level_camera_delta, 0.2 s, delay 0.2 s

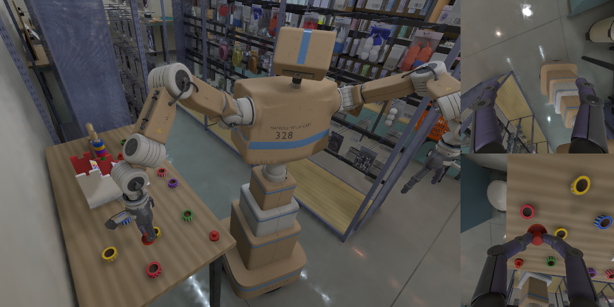R -221 624 409, 1 100 0, -71 1 70, 11, tips 0 -14 145, 0 14 146. L 684 538 574, 0 100 0, -94 0 -34, 126, tips 0 75 146, 0 -74 147. Base. Camera 772, 3 60 80, 100 -5 0

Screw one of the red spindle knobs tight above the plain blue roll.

R444444500500467501489t500519491i500471485 L500500500500500500500 B500500500
